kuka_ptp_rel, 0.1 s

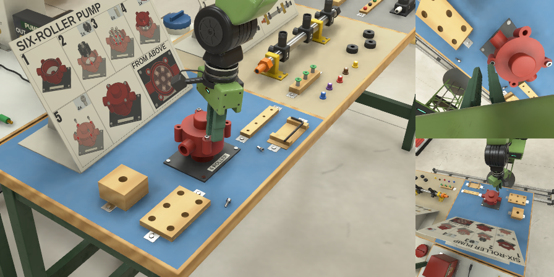R joints -7 29 119 11 31 119, 715 107 96, 2 10 -99, 86 -51 -4, 14. Torso joints 586. Camera 178 902 795, 46 -66 -59, -82 -58 1

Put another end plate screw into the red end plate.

PTP_REL {A1 0.45, A2 -0.03, A3 1.17, A4 5.87, A5 -0.64, A6 -8.79}
GRIP(22.2)
